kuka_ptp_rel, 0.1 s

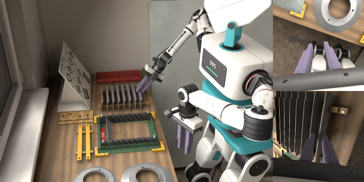R joints 75 115 -123 117 28 -16 -34, 296 -548 56, 58 -11 -81, -80 14 -59, 20. L joints 108 50 -106 129 -82 81 94, 341 180 218, -1 0 -100, 30 -95 0, 31. Torso joints 375. Base. Camera 837 1142 1135, -25 -82 -52, -95 30 -1

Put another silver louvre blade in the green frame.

R: GRIP(0.1)
